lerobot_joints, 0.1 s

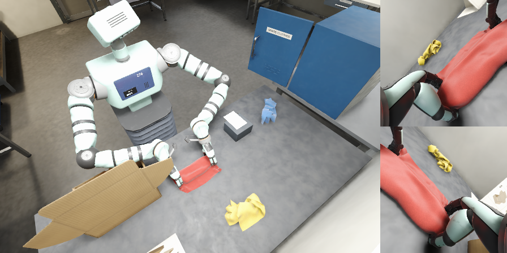R joints 68 34 -82 97 55 -86 115, 502 -50 12, 0 0 -100, 100 -1 0, 51, tips 13 8 105, 18 72 106, 3 72 105. L joints 56 48 -70 104 51 -80 100, 506 146 13, 0 0 -100, -100 1 0, 52, tips 12 -7 104, 18 -72 105, 4 -72 105. Torso joints 294. Base. Camera 884 -138 925, -54 28 -79, 54 84 -7
{"right_j1.pos": 68.0, "right_j2.pos": 34.3, "right_j3.pos": -81.7, "right_j4.pos": 97.2, "right_j5.pos": 55.1, "right_j6.pos": -86.1, "right_j7.pos": 114.9, "right_grip.pos": 64, "right_thumb_x.pos": 12.9, "right_thumb_y.pos": 7.7, "right_thumb_z.pos": 104.6, "right_index_x.pos": 17.6, "right_index_y.pos": 71.8, "right_index_z.pos": 105.5, "right_middle_x.pos": 3.3, "right_middle_y.pos": 71.7, "right_middle_z.pos": 105.0, "left_j1.pos": 55.9, "left_j2.pos": 48.1, "left_j3.pos": -70.3, "left_j4.pos": 104.1, "left_j5.pos": 50.8, "left_j6.pos": -79.9, "left_j7.pos": 99.8, "left_grip.pos": 64, "left_thumb_x.pos": 12.4, "left_thumb_y.pos": -7.4, "left_thumb_z.pos": 104.2, "left_index_x.pos": 17.8, "left_index_y.pos": -72.0, "left_index_z.pos": 105.1, "left_middle_x.pos": 3.6, "left_middle_y.pos": -71.7, "left_middle_z.pos": 105.2, "t1.pos": 294.2, "forward.pos": 0.0, "left.pos": 0.0, "turn_left.pos": 0.0}

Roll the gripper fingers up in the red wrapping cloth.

{"right_j1.pos": 68.0, "right_j2.pos": 34.2, "right_j3.pos": -81.7, "right_j4.pos": 97.0, "right_j5.pos": 55.2, "right_j6.pos": -86.0, "right_j7.pos": 114.8, "right_grip.pos": 62, "right_thumb_x.pos": 12.9, "right_thumb_y.pos": 11.2, "right_thumb_z.pos": 104.6, "right_index_x.pos": 17.5, "right_index_y.pos": 70.2, "right_index_z.pos": 105.5, "right_middle_x.pos": 3.8, "right_middle_y.pos": 70.9, "right_middle_z.pos": 105.0, "left_j1.pos": 55.9, "left_j2.pos": 48.0, "left_j3.pos": -70.3, "left_j4.pos": 104.0, "left_j5.pos": 50.9, "left_j6.pos": -79.7, "left_j7.pos": 99.6, "left_grip.pos": 59, "left_thumb_x.pos": 12.4, "left_thumb_y.pos": -11.9, "left_thumb_z.pos": 104.2, "left_index_x.pos": 17.7, "left_index_y.pos": -68.5, "left_index_z.pos": 105.4, "left_middle_x.pos": 3.6, "left_middle_y.pos": -70.2, "left_middle_z.pos": 105.5, "t1.pos": 294.0, "forward.pos": 0.0, "left.pos": -0.2, "turn_left.pos": 0.0}
